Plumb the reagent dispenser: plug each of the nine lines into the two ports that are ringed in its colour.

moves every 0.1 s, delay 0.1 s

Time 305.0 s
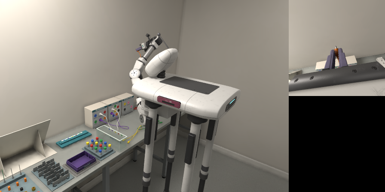C521 R485562721428543555561500580012e489601638

hold
hold
hold
hold
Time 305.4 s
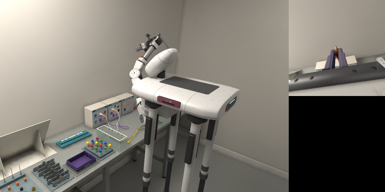C521 R485562721428543555561500580012e489601638

hold
hold
hold
hold
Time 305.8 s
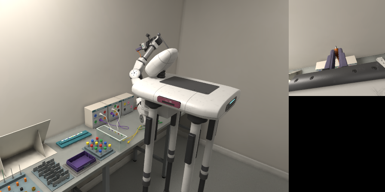C521 R485562721428543555561500580012e489601638

hold
hold
hold
hold
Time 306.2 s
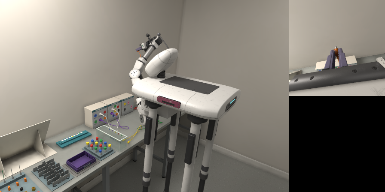C521 R485562721428543555561500580012e489601638

hold
hold
hold
hold
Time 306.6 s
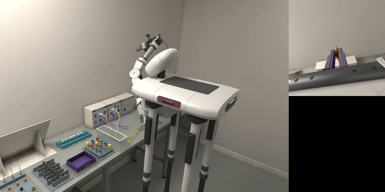C521 R485562721428543555561500580012e489601638

hold
hold
hold
hold
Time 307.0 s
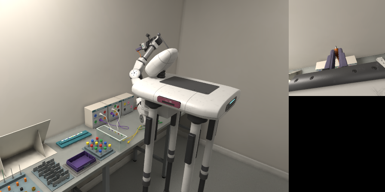C521 R485562721428543555561500580012e489601638

hold
hold
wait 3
R501500501
R502500502
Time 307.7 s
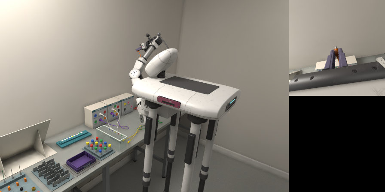C521 R485562721428543555561500580012e489601638

R503501502
R504510503
R504522504500500499500
R502540505499500498500
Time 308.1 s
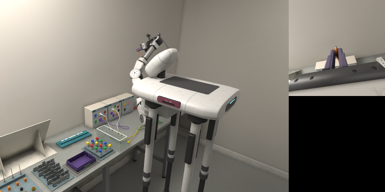C521 R487564722428543555561500580012e488603640

R499555504497500497500e470523504
R494563503497500496500e464523499
R489562501497500496500e463523496
R484557499497500496500e464520492
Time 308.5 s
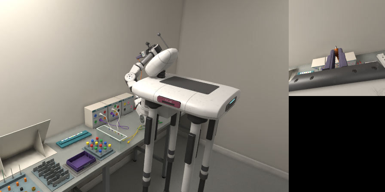C521 R486587723430547554560500580012e474613639

R478551498497500497500e465517488
R471545496497500497500e464514482
R465542494497500497500e463513478
R459542493497500496500
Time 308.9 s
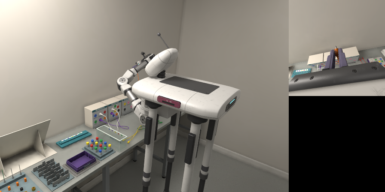C521 R476607722432551552561500580012e459619632

R456543494497500496500e463515473
R456545495496500495500e467517474
R458546494495500494500
R463549495494500493500
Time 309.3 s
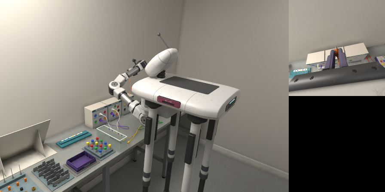C521 R456628718436559549560500580012e446627621

R468549497494500494500
R474548498495500494500e483529488
R481547499496500495500e487529492
R490546498496500495500e491527495
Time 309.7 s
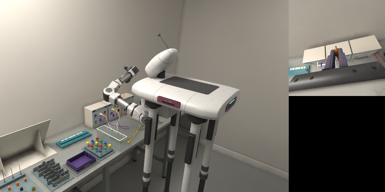C521 R445645717441567545560499580012e439639616

R498546498496500496500e494524497
R504545498496500496500e496525499
R508545498497500496500
R510545498497500496500
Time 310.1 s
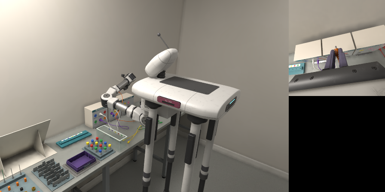C521 R445664716445573542560500580012e437649615

R510545497496500496500
R511545497496501496500
R511545497497501495500e501524501
R510545498497500496500e502526501
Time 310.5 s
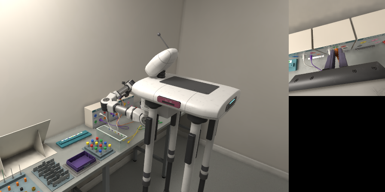C521 R449683715450577539561500579012e437657615

R509545499497500496500e504525503
R505544501497500497500e504523502
R499544504498500498500
R494543507
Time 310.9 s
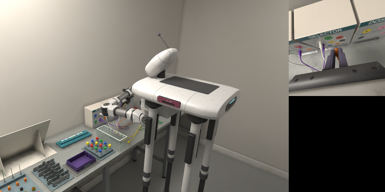C521 R451702716454581535561500580012e438667616

R492541508
R492537507
R493532505e504517500
R496524503
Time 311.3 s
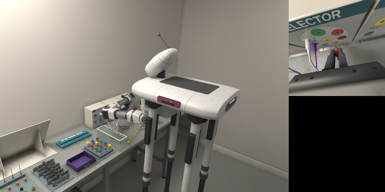C521 R448718719454582535560500580012e440674616

R498516502
R499507501
hold
hold
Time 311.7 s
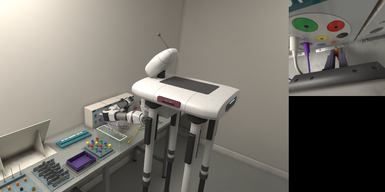C521 R447724719454582535561500580012e440676616

hold
R499499500
R497499501
R495499502
R495499503
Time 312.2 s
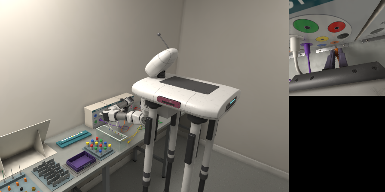C521 R446724720454582535561500580012e440676616

R495500503
R496500503
R496500503
R496500504
